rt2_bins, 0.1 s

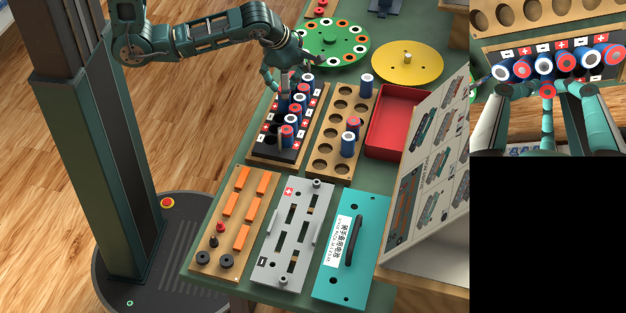R 347 109 93, -1 0 -100, -72 -70 0, 26, tips 0 -22 152, 18 11 152, -18 10 152. Base. Camera 563 -1014 1114, -21 64 -74, 97 22 -8

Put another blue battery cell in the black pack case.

0 128 128 125 128 128 128 236 128 128 128 128 128 128 128 128 128 128 128 128
